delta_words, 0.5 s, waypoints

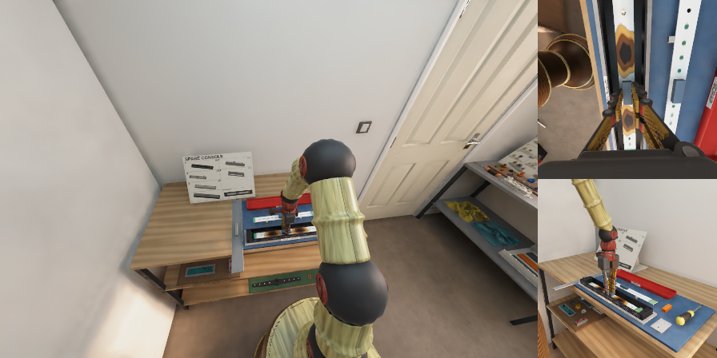R 95 854 531, 0 100 -1, -14 1 99, 17. Camera 901, 0 67 74, 100 0 0

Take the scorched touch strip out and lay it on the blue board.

R up 24 away 1 close 17
